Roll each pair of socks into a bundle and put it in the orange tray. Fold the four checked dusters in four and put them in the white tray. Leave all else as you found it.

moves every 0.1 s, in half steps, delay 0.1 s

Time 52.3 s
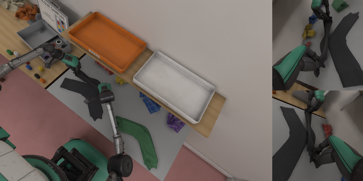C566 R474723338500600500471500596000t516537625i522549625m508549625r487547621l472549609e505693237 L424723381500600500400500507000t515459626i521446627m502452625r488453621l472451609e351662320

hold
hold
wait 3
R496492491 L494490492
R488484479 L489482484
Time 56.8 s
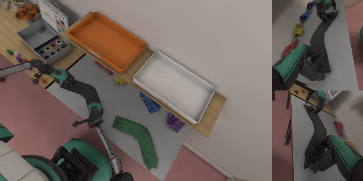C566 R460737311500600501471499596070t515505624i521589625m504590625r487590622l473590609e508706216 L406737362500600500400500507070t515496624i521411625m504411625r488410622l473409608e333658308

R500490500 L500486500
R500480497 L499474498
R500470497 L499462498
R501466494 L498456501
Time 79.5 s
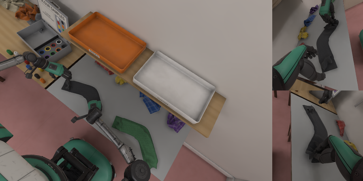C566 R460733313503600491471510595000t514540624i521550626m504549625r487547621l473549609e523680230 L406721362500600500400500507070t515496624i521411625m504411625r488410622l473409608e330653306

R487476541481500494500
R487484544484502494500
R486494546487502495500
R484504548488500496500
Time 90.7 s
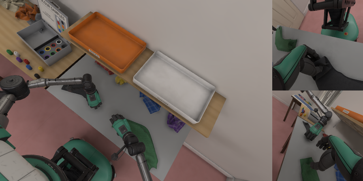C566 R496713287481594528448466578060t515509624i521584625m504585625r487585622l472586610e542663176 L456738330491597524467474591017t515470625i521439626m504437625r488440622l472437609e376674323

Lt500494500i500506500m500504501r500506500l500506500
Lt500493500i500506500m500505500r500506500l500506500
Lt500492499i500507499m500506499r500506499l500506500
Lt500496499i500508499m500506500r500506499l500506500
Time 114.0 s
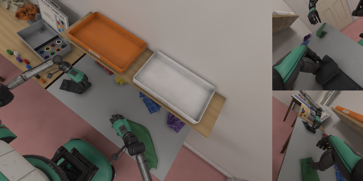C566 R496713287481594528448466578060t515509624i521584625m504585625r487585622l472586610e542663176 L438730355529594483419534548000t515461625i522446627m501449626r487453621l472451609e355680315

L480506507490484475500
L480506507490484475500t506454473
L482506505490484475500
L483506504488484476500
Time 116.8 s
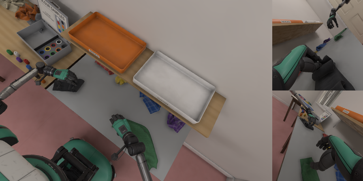C566 R496713287481594528448466578060t515509624i521584625m504585625r487585622l472586610e542663176 L423733360565574484428567519000t515460625i523445627m503447627r487453621l472451609e345689304

hold
hold
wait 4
L509492496499502498500
L521486492498504497500
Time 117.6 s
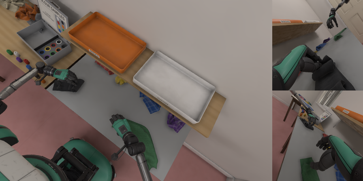C566 R496713287481594528448466578060t515509624i521584625m504585625r487585622l472586610e542663176 L423733360565575484428567519000t515460625i523445627m503447627r487453621l472451609e345689304

L532482487497506495500
L540478484497506492500
L543478482498508494500
L542480480498510497500
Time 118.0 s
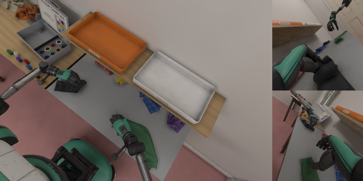C566 R496713287481594528448466578060t515509624i521584625m504585625r487585622l472586610e542663176 L429729358567572480431570521000t515460625i523445627m503447627r487453621l472451609e347690304

L544482479498510497500
L544486479499510496500
L543488477499510496500e520504508
L543492475499510496500e519504506
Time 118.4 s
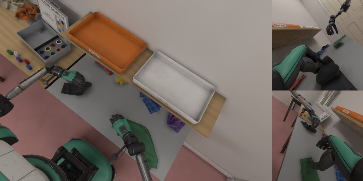C566 R496713287481594528448466578060t515509624i521584625m504585625r487585622l472586610e542663176 L439726353567570474435572525000t515460625i523445627m503447627r487453621l472451609e351692305

L543494475499508496500
L543498475498506497500
L537498479498506497500
L527498483
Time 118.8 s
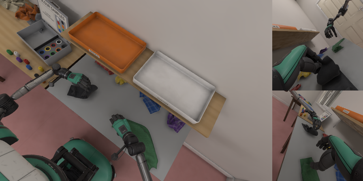C566 R496713287481594528448466578060t515509624i521584625m504585625r487585622l472586610e542663176 L448724347567568469438574528000t515460625i523445627m503447627r487453621l472451609e356694306

L515498490499502498500
hold
hold
hold
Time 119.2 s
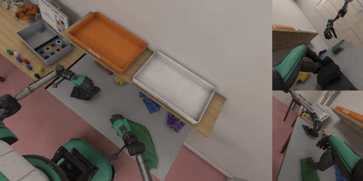C566 R496713287481594528448466578060t515509624i521584625m504585625r487585622l472586610e542663176 L452724345567567467440575529000t515460625i523445627m503447627r487453621l472451609e358695306

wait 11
L494502502502498499500
L486504505
L479506505500496500500
L476506507501492502500
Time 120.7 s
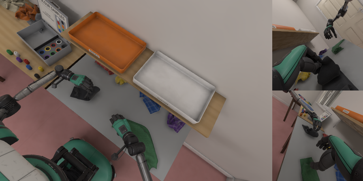C566 R496713287481594528448466578060t515509624i521584625m504585625r487585622l472586610e542663176 L451725345567567468440575529000t515460625i523445627m503447627r487453621l472451609e357695306

L473506507503492500500
L473504507502492499500
L473506507500490500500
L473506507500490500500
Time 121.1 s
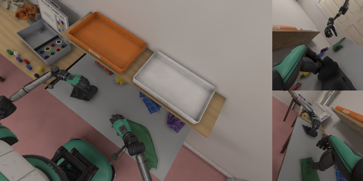C566 R496713287481594528448466578060t515509624i521584625m504585625r487585622l472586610e542663176 L445726347569567473438574526000t515460625i523445627m503447627r487453621l472451609e352694304

L473506504499490498500
L473506504500490500500
L473508504500490500500
L473510504500490500500e482504481
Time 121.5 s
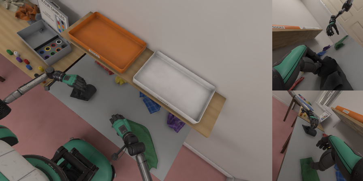C566 R496713287481594528448466578060t515509624i521584625m504585625r487585622l472586610e542663176 L440728348571567478436574521000t515460625i523445627m503447627r487453621l472451609e347694301

L473512504500490500500e484508477
L475512503500490500500e487510478
L480510502500492500500e491508480
L484508501500494500500e493508483
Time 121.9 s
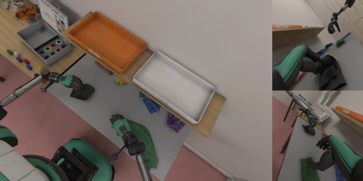C566 R496713287481594528448466578060t515509624i521584625m504585625r487585622l472586610e542663176 L434730350572567484435574516000t515459625i523445627m503447627r487453621l472451609e343695296

L491506501500496500500
hold
hold
hold
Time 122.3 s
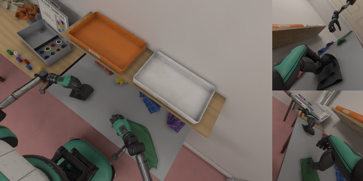C566 R496713287481594528448466578060t515509624i521584625m504585625r487585622l472586610e542663176 L432731350573567486434574514000t515459625i523445627m503447627r487453621l472451609e342696294

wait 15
L499504498
L497510500
L496514501498498501500
L496512501
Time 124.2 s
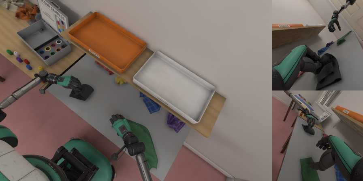C566 R496713287481594528448466578060t515509624i521584625m504585625r487585622l472586610e542663176 L432733350573567486434574514000t515459625i523445627m503447627r487453621l472451609e343697294

L497508500
Li495531484
hold
hold
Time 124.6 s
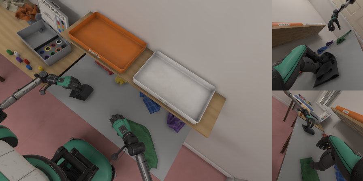C566 R496713287481594528448466578060t515509624i521584625m504585625r487585622l472586610e542663176 L431734350573567486434574513000t515459625i523445627m503447627r487453621l472451609e343697294

L497498500501502504500t507457474i495530485r500499500
L497498500502502510500t504471485i497518492m502506495r500493501l499494501
L496498501503500515500t501499497i498498498m501491498r499486501l499485501
L496498501503500515500t500518500i499486499m501483499r499478501l500479500
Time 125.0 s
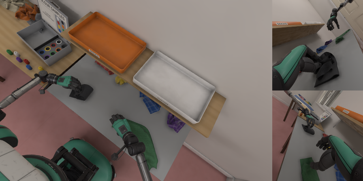C566 R496713287481594528448466578060t515509624i521584625m504585625r487585622l472586610e542663176 L431734350569571486430570514000t514459624i521444627m504445627r487449622l471447610e342696294

L496496501502500513500t501521500i500483499m500483499r501483500
L497496500502502513500t501519501i500485499r501489499l501492499
L498498501503502515500t500507500i500495499m500496500l501495499
L498498501503500515500t500501500
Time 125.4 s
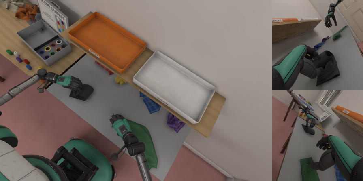C566 R496713287481594528448466578060t515509624i521584625m504585625r487585622l472586610e542663176 L429734350562577487424563515034t515477624i521428626m504428625r488430622l472429610e339692296

L496498501502500513500t500499500i500502500m500501500
L496498501502500513500
L496496501503500515500
L497498500503502515500
